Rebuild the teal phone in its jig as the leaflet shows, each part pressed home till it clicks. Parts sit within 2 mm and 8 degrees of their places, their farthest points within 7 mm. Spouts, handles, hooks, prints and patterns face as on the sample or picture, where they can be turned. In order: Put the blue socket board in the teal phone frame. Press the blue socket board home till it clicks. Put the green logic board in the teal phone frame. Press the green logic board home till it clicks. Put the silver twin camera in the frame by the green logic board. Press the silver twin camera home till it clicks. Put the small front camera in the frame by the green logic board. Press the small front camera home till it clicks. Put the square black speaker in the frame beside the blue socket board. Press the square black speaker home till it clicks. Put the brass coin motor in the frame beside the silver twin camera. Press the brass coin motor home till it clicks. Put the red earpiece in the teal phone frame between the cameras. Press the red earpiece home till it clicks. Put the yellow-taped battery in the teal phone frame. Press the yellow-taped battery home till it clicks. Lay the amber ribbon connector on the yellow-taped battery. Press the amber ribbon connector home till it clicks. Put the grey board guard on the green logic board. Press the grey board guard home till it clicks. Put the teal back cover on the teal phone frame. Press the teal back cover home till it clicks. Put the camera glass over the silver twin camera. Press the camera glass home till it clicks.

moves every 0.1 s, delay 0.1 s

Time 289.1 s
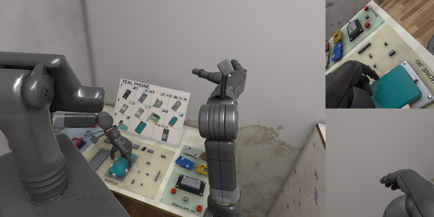C533 R545557391467500594594490533096t515488623i521606624m504606625r487607622l472604602e551637325 L465696434489599504407488534054t515500625i515405626m506457574r490460566l478461559e380628414

hold
hold
hold
L504497498
L508495496
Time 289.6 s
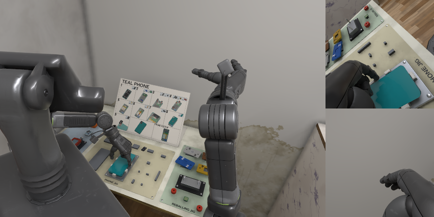C533 R545557391467500594594490533096t515488623i521606624m504606625r487607622l472604602e551637325 L465696434489599504407488534054t515500625i515405626m506457574r490460566l478461559e380627414

L516495494500500498500
L522496493499500496500
L525498494498500494500
L522499495498500494500
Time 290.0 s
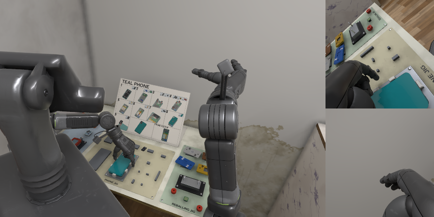C533 R545557391467500594594490533096t515488623i521606624m504606625r487607622l472604602e551637325 L472695432492600503407491534054t515500625i515405626m506457574r490460566l478461559e384633414

L516500496498500495500
L510500497499500497500
L505500498
L502499499500500499500
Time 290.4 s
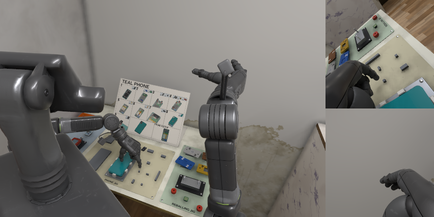C533 R545557391467500594594490533096t515488623i521606624m504606625r487607622l472604602e551637325 L477695431498600501406498535054t515500625i515405626m506457574r490460566l478461559e386636413

hold
hold
hold
L497498497500500499500
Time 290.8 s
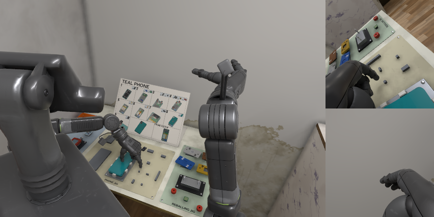C533 R545557391467500594594490533096t515488623i521606624m504606625r487607622l472604602e551637325 L478695431499600501406498535054t515500625i515405626m506457574r490460566l478461559e386637413

L492498495500500498500
L485497491499500496500
L479497489498500495500
L476497488498500494500
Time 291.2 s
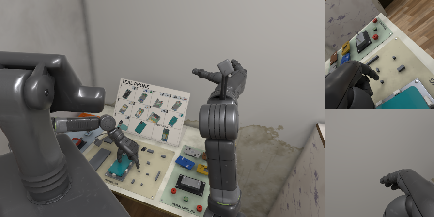C533 R545557391467500594594490533096t515488623i521606624m504606625r487607622l472604602e551637325 L473694428503600499406503534054t515500625i515405626m506457574r490460566l478461559e380631411

L477497487498500494500
L478497487497500494500
L479499487497500495500
L482503490498500496500e484498483
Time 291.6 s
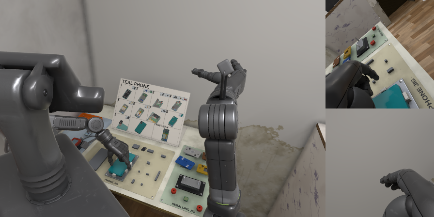C533 R545557391467500594594490533096t515488623i521606624m504606625r487607622l472604602e551637325 L464693423512599496407512534054t515500625i515405626m506457574r490460566l478461559e371623407

L487506492e490503487
L495506496
L499504498
L502502499
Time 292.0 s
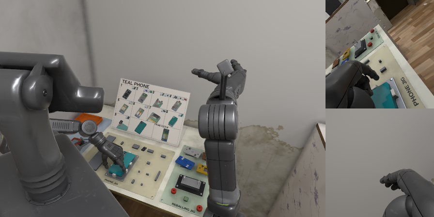C533 R544557391467500594594490533096t515488623i521606624m504606625r487607622l472604602e551637325 L461696421514599495407514534054t515500625i515405626m506457574r490460566l478461559e368624403

L503501498
L503500498
L503499499
L503498499
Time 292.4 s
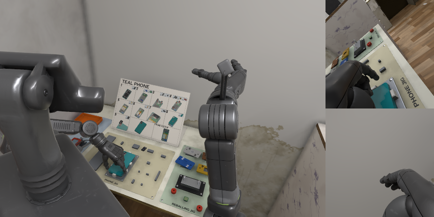C533 R545557391467500594594490533096t515488623i521606624m504606625r487607622l472604602e551637325 L462696421513599495407514534054t515500625i515405626m506457574r490460566l478461559e369624404

L503499499
L502499498
hold
hold
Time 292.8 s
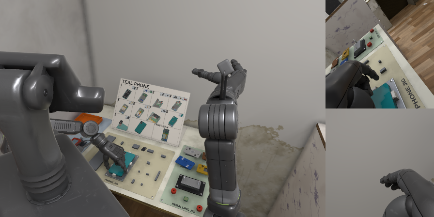C533 R544557391467500594594490533096t515488623i521606624m504606625r487607622l472604602e551637325 L462696421513599495407514534054t515500625i515405626m506457574r490460566l478461559e369624404

hold
L501499499
hold
hold
L501499499
hold
hold
L501499499
L502499499
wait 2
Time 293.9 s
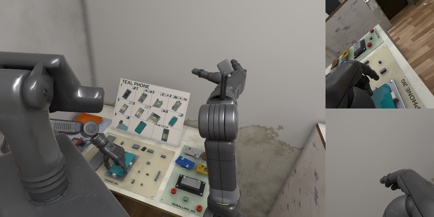C533 R544557391467500594594490533096t515488623i521606624m504606625r487607622l472604602e551637325 L463696421513599495407514534054t515500624i515405626m506457574r490460566l478461559e370624405

hold
L500497500
L500494500
L503490502501500501500
L509489504501500503500
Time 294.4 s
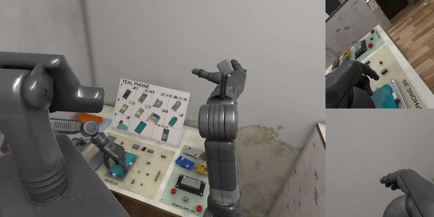C533 R544557391467500594594490533096t515488623i521606624m504606625r487607622l472604602e551637325 L463694421513599495407514534054t515500624i515405626m506457574r490460566l478461559e370623405

L516493508502500504500
L521498512502500505500
L523502514502500506500
L524503513502500506500
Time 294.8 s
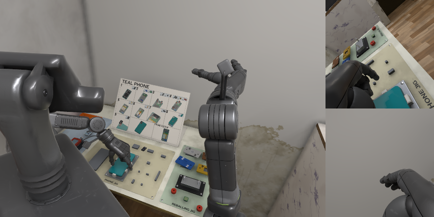C533 R545557391467500595594490533096t515488623i521606624m504606625r487607622l472604602e551637325 L468693425507600497406508535054t515500624i515405626m506457574r490460566l478461559e374621411

L522503512502500506500
L519502510502500505500
L514500507502500503500
L509500504502500502500
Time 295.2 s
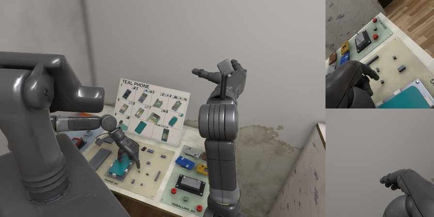C533 R545557391467500595594490533096t515488623i521606624m504606625r487607622l472604602e551637325 L477695430499600500406499535054t515500624i515405626m506457574r490460566l478461559e385634414

L505499501
hold
hold
hold
hold
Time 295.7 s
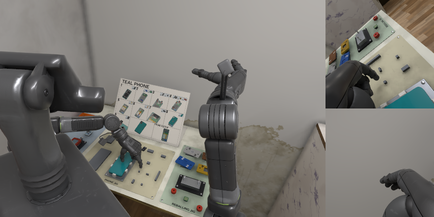C533 R545557391467500594594490533096t515488623i521606624m504606625r487607622l472604602e551637325 L478695430498600501406498535054t515500624i515405626m506457574r490460566l478461559e386635414

L500502499
L501505498
L501507498
L501507499
L500508499
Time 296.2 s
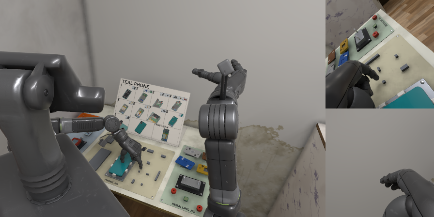C533 R545557391467500594594490533096t515488623i521606624m504606625r487607622l472604602e551637325 L478697430498600501406498535055t515501624i515405626m506457574r490460566l478461559e387636414

L500510499
L499513499
L499515499499500499500
L498516499t499496501
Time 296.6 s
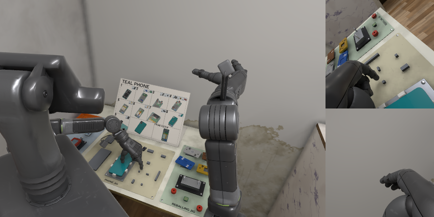C533 R545557391467500595594490533096t515488623i521606624m504606625r487607622l472604602e551637325 L479697430497600502406496534058t516504624i515405626m506457574r490460566l478461559e388637414

Lt499495501
L496516500t498493501
hold
Lt498492501
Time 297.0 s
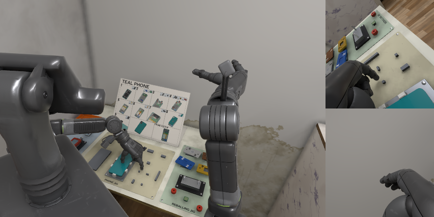C533 R545557390467500594594490533096t515488623i521606624m504606625r487607622l472604602e551637325 L479697430495600503406494534058t516504624i515405626m506457574r490460566l478461559e388637414

Lt498492501
L497515499t498491501
L497514499t499491500i500505499
L497512499t499489496i500510491
L498507499497499495500t499485488i500512487
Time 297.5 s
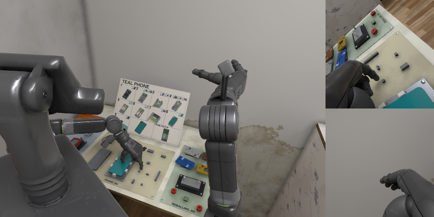C533 R545557390467500594594490533096t515488623i521606624m504606625r487607622l472604602e551637325 L479697431494600503406494533054t516502624i515409625m506457574r490460566l478461559e388637414

L500501500497495495500t500484484i501511484
L505494506498486495500t501486486i502510490
L508488518499476496500t502489492i502510495
L510490525500469497500t500497499i500500501
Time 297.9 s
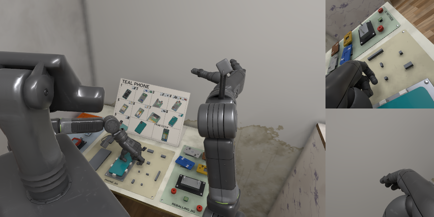C533 R544557392467500594594490533096t515488623i521606624m504606625r487607622l472604602e551637326 L479696434498600500401498517027t516483607i517426608m506457574r490460566l478461559e386635414

L511494530500466498500t500489497i501507497m500500497r500500498l500500498
L511497533500465498500t500496499i500503499m499500500r501500500l501500500
L511498534501466498500m500500501r500500501
L511499534501466499500m500500501r500500501
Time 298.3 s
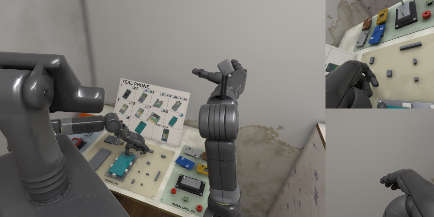C533 R545557391467500594594490533096t515488623i521606624m504606625r487607622l472604602e551637325 L483695447500600500404500471018t517476606i517430607m506457574r490460566l479461559e388639413

L511499534501466499500t500499500i501504499
L511500534501465499500t501492498i502510496m500500497r500500497l500500498
L511501533502465500500t500499500i500501500m500499500r500500499l500500501
L509504527502468500500t500502501i499496502m500500501r500500501l500500501
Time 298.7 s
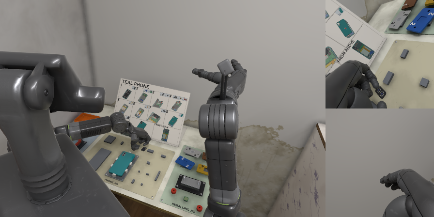C533 R545557391467500594594490533096t515488623i521606624m504606625r487607622l472604602e551637325 L487696459501600500424501435011t517473605i518436605m506457573r490460565l479461558e394646412

L506507517501473500500r500500501
L503509507501482500500r500500501
L501506501
L500504499
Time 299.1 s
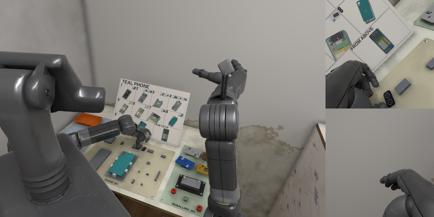C533 R545557391467500594594490533096t515488623i521606624m504606625r487607622l472604602e551637325 L490699465501600502449502414018t517476607i517430608m506457574r490460566l479461560e405656409

hold
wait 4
L500498498
hold
L499498498500499500500
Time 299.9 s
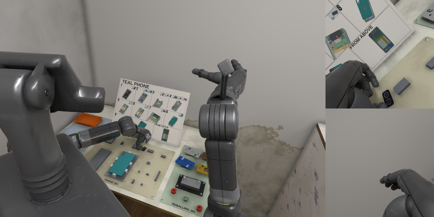C533 R545557391467500594594490533096t515488623i521606624m504606625r487607622l472604602e551637325 L489699465501600502449502414018t517476607i517430608m506457574r490460566l479461560e405656409

hold
hold
hold
L501502499
L501505499
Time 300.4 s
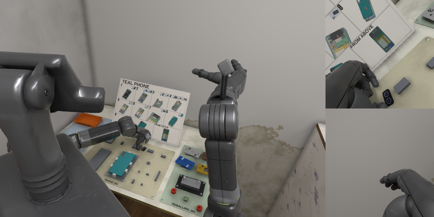C533 R545557391467500594594490533096t515488623i521606624m504606625r487607622l472604602e551637325 L489699465501600502449502414018t517476607i517430608m506457574r490460566l479461560e405656409

L500509499
L500511498
L500511498
L500509499
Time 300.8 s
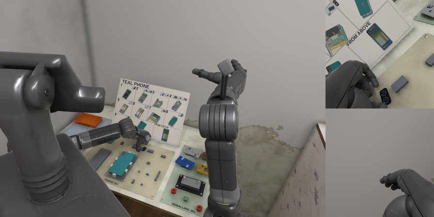C533 R545557391467500594594490533096t515488623i521606624m504606625r487607622l472604602e551637325 L489704465501600502449502414018t517476607i517430608m506457574r490460566l479461560e406657408

L500506499
L500503499
hold
hold
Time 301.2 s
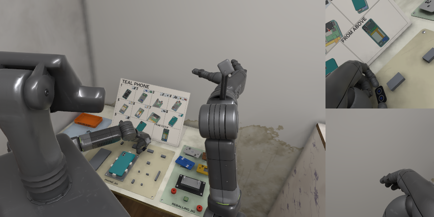C533 R545557391467500594594490533096t515488623i521606624m504606625r487607622l472604602e551637325 L489706465501600502449502414018t517477607i517430608m506457574r490460566l479461560e406658407

Lt500497500i500503500
Lt501495500i501505500
Li501505500
Lt500500499i500501500
Lt499498498i500503498m500500499r500500499l500500499
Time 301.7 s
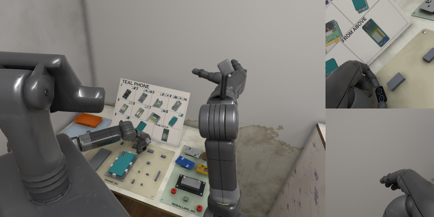C533 R545557391467500594594490533096t515488623i521606624m504606625r487607622l472604602e551637325 L489706465501600502449502414015t517475607i517433609m506457574r490460566l479461560e406658407

Lt500497498i501504497m500500497r500500497l500500497
Li501504498
Lt500496499i501505498m500500497r500500497
Lm500500497r500500497l501499498
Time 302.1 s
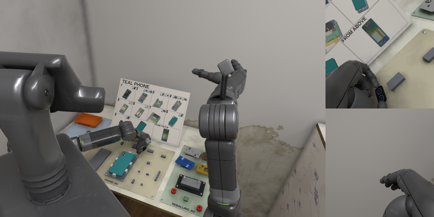C533 R545557391467500594594490533096t515488623i521606624m504606625r487607622l472604602e551637325 L489706465501600502449502414015t517474606i517432608m506457572r490460564l479461557e406658407

Lm500500497l501499498
Lm500500497r500500497l501499498
Lm500500497r500500497l500500498
L500497499
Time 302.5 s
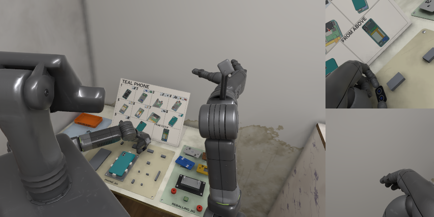C533 R545557391467500594594490533096t515488623i521606624m504606625r487607622l472604602e551637325 L489706465501600502449502414015t517474606i517432608m506457568r490460560l479460555e406658407

L500494499m500500497r500499498l500500498
L499487498
L497479497500498500500
L488477491500495500500m500499499r499499499l500499499
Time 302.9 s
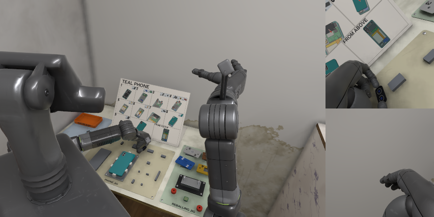C533 R545557391467500594594490533096t515488623i521606624m504606625r487607622l472604602e551637325 L489704465501600502449502414015t517475607i517432608m506456565r490459558l479460553e405657408

L474482482500493500500
L462489473500492500500
L456495470500492500500
L459498471500493500500
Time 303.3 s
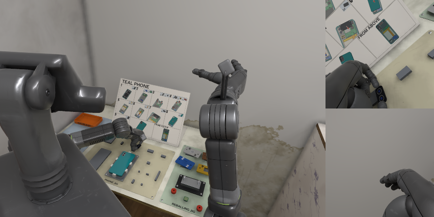C533 R545557391467500594594490533096t515488623i521606624m504606625r487607622l472604602e551637325 L480697459501600502457503410016t517475607i517432608m506456564r490458557l478459552e396655405

L465501476500494501500
L477502483500495501500
L489505491
L497505496
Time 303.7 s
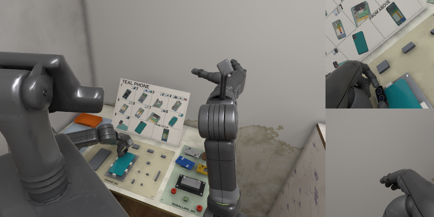C533 R544557391467500594594490533096t515488623i521606624m504606625r487607622l472604602e551637325 L466698450501600503465503406016t517475607i517432608m506456564r490458557l478459552e382651398

hold
hold
hold
L500501499
L500503499
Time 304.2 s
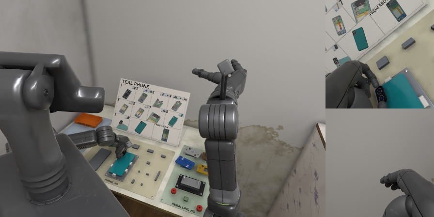C533 R545557391467500594594490533096t515488623i521606624m504606625r487607622l472604602e551637325 L465699449501600502466502406016t517475607i517432608m506456564r490458557l478459552e382651397

L500503499
L501502499t500497499i500504499r500499500
Lt500499500i500501500r500499500
Lt500501500i500499500r500501500
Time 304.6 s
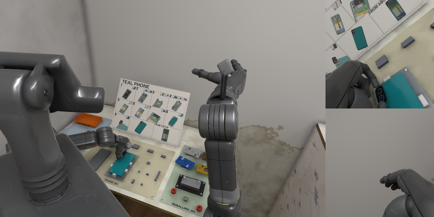C533 R545557391467500594594490533096t515488623i521606624m504606625r487607622l472604602e551637325 L465700449501600502466502406016t517474607i517432608m506456564r490458557l478459552e382652397

Lt500502500r500501500
Lt500503500i500498500
L500499500i500497500m500501503r500500502l500501502
Lm500501505l500500503
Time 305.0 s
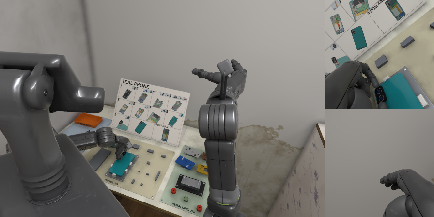C533 R545557391467500594594490533096t515488623i521606624m504606625r487607622l472604602e551637325 L465701449501600502465502406019t517477606i517431608m506456564r490459557l478459552e382652397

hold
L500498499t499502500i499497500r500500502l500500502
L500496499t499508501i499492500m500500503r500502503
L501492499499500500500t498512507i498488507m500500504r500502503l500500502
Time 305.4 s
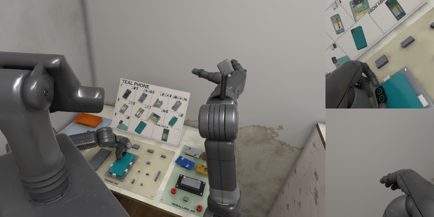C533 R545557391467500594594490533096t515488623i521606624m504606625r487607622l472604602e551637325 L465700449501600502465502406022t517478607i517428608m506457569r490459560l478459555e382652397

L501488499496500501500m500500504r500501503
L500485498494500502500t499505505m500500503
L498486493492500503500t499502502r500500502l500500501
L496489487491500503500r500500502
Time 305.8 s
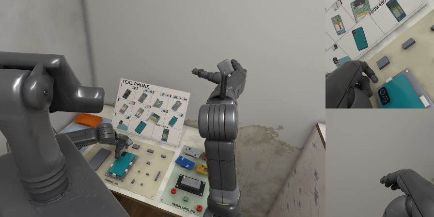C533 R545557391467500594594490533096t515488623i521606624m504606625r487607622l472604602e551637325 L465696449499600497466496406038t515489613i515416615m506457574r490460564l478459557e382649400

L495494484492500503500
L495498484493500503500r500499502l501502502
L496500487495500502500r500499501
L497500492496500502500l501501501
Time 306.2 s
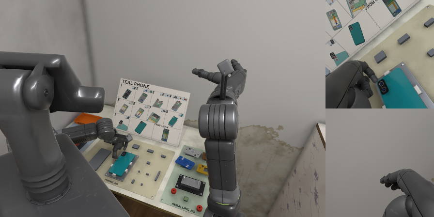C533 R545557391467500594594490533096t515488623i521606624m504606625r487607622l472604602e551637325 L463694443495599487466486407038t515490614i515416615m506457574r490460565l478460558e382647401

Ll501500501
hold
L501499499
hold
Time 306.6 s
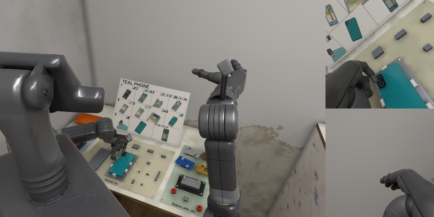C533 R545557391467500594594490533096t515488623i521606624m504606625r487607622l472604602e551637325 L462695441494598484466482408038t514490614i515416615m506457574r490460566l479461560e382647401

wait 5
L501503499
L501506499
L500508500
L500508500
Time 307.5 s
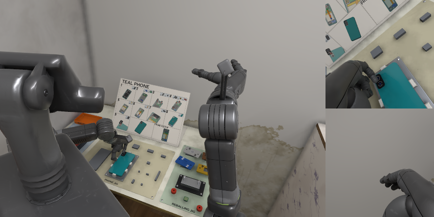C533 R545557391467500594594490533096t515488623i521606624m504606625r487607622l472604602e551637325 L462696441494598484466482408038t514490614i515416615m506457574r490460566l479461560e382648401

L500509499500500500500
L500511498
L499513497i500497502
L499515496i500496503
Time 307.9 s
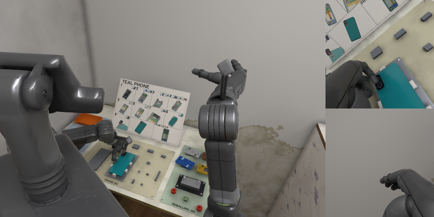C533 R544557391467500594594490533096t515488623i521606624m504606625r487607622l472604602e551637325 L463697442495599486466485407037t514490614i515420613m506457574r490460566l479461560e382649400

L499516496t501500500i500494504
L499516495i500493505
Li499491506
Li499489506
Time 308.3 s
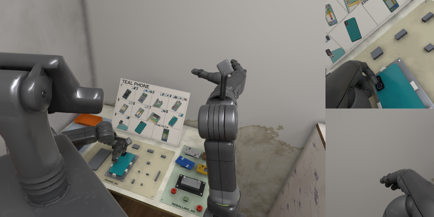C533 R544557391467500594594490533096t515488623i521606624m504606625r487607622l472604602e551637325 L463698443496599488466487407036t515490614i515422611m506457574r490460566l479461560e382649399

Li499488507
Li500487507
Li500486506
L498514495i500485506
